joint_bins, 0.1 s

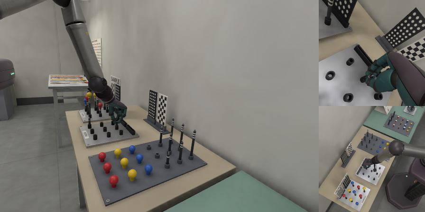R joints -42 66 -15 102 -16 -26 28, 501 261 881, 0 0 -100, 87 49 0, 2, tips 15 37 124, 24 55 126, 6 54 125, -10 41 63, -21 40 57. Torso joints 863. Base. Camera 369 -553 1208, 40 87 -27, 91 -40 8

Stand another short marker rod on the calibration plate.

128 128 128 128 128 128 128 6 128 126 128 128 130 128 128 130 128 128 128 128 128 128 128 128 128 128 128
